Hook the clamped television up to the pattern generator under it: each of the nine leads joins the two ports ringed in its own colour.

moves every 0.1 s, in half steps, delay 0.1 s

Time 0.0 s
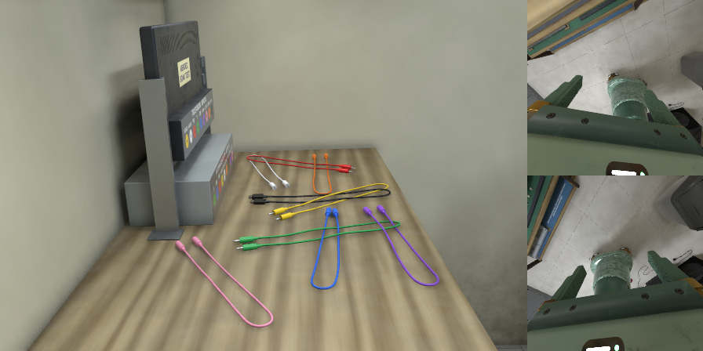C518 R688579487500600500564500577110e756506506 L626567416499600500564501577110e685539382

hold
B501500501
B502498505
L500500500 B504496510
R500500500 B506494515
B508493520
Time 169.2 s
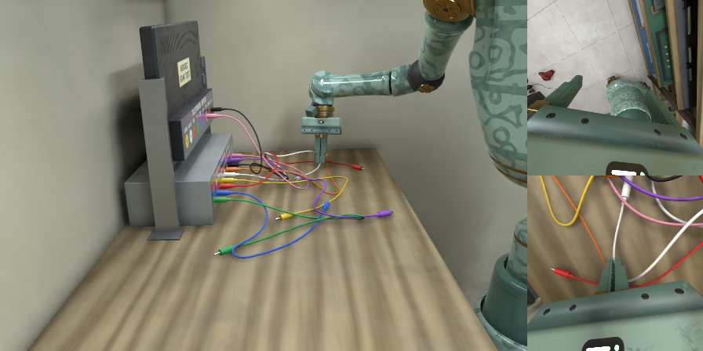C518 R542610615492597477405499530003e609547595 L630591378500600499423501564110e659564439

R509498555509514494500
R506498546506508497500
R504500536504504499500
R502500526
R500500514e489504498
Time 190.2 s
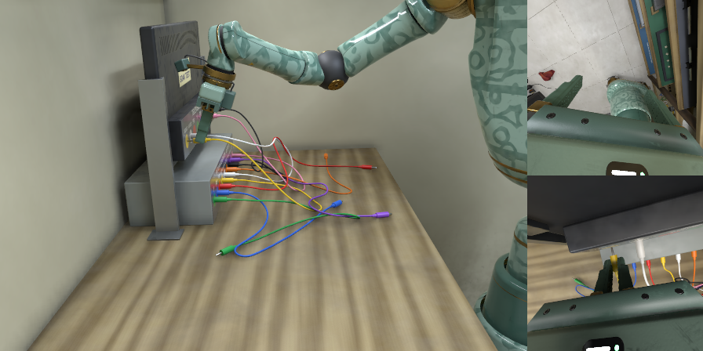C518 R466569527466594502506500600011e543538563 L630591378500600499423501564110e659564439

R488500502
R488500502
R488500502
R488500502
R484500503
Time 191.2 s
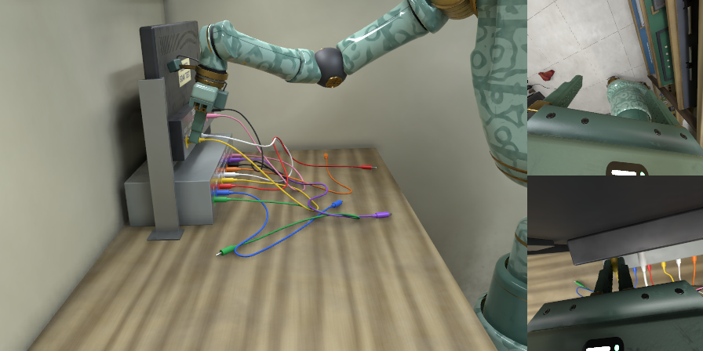C518 R463569527468595502506500600011e540537560 L631591378500600499424501564110e659564439

R487500504
R490498504
hold
hold
R494498503
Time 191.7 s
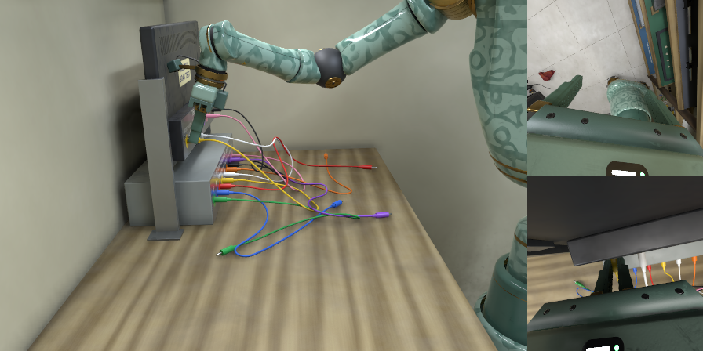C518 R462569527467594502506500600011e540537561 L630591378500600499423501564110e659564439

R496498503501502504512
R498498502
R498500500500500502500
hold
R504496499
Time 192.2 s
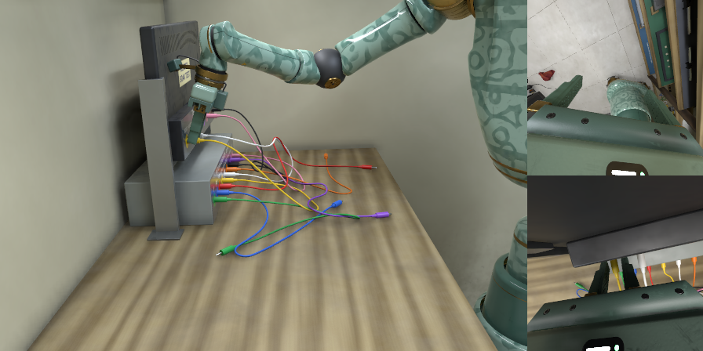C518 R462569527466594502507500600023e541537561 L630591378500600499424501564110e659564439

R518478497
R535458492
R565454477
R591466463
R606492452e523512527
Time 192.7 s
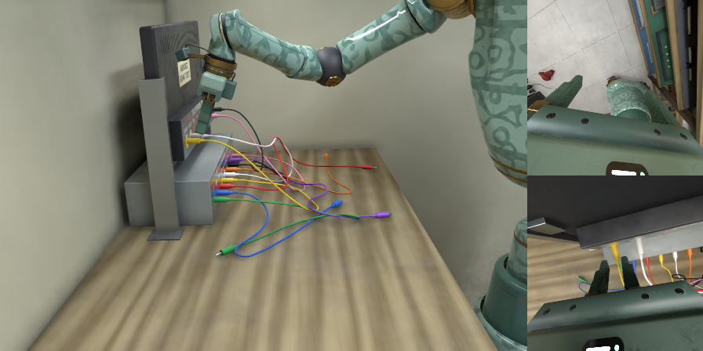C518 R469563525465594502506500600023e542536565 L630591378500600499423501564110e659564439

R613518447500498498500e526518520
R611544447500490498500e533530517
R605556450500476498500e542542511
R592562458502452498500e556556509
R580560467502430498500e569556513
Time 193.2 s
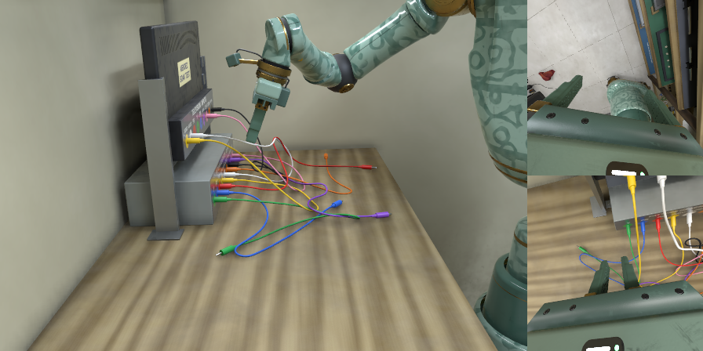C518 R497568512465594500499500600023e550542570 L630591378501600499423501564110e659564439

R567558477500416498500e572548518
R558554484500412498500e567536523
R551550490500410500500e557522523
R546544494500410500500e544512523
R540540499500410500500e532504521
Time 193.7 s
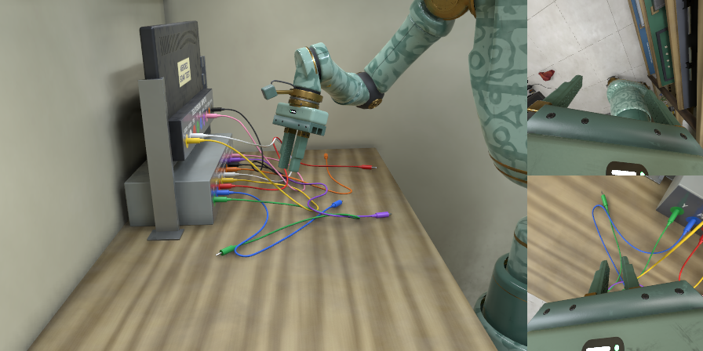C518 R515584506476594475427499568023e569554577 L630591378500600499423501564110e659564439

R537538504502410500500e519498517
R534534507500410500500e508492513
R532530511500410500500e500490510
R531528515500408500500e489488508
R529526517500410500500e482486503
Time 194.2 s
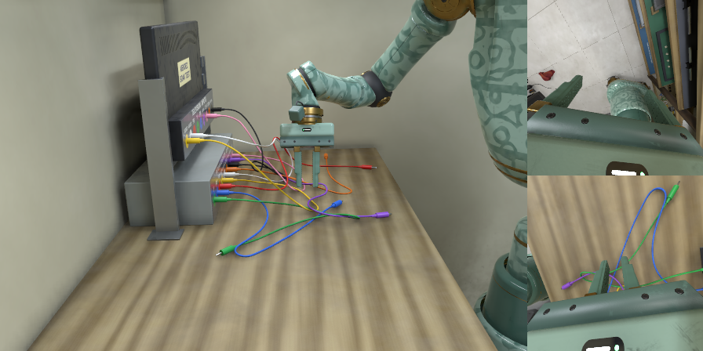C518 R524593508501594465400499494023e571552580 L630591378500600499423501564110e659564439

R526522522500410500500e476486500
R524518524502410500500e473486498
R523516527502410500500e471484495
R523514531500410498500e471484495
R522510535500410498500e473484496
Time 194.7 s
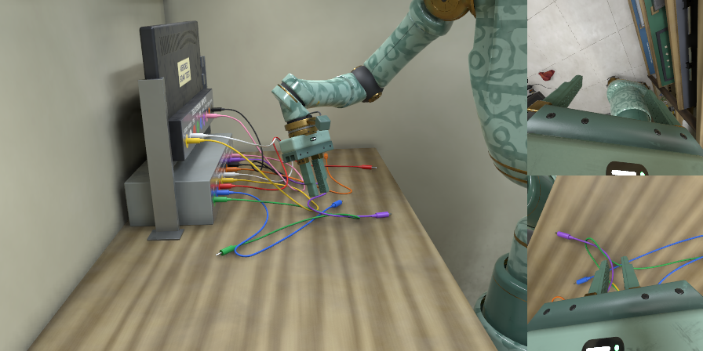C518 R530599514526594478436499423023e564548579 L630591378500600499423501564110e659564439

R522508537502410498500e475486496
R521506539502410500500e479486495
R519504541502410498500e486488498
R519502543502410498500e490490502
R518502546502410498500e497492507
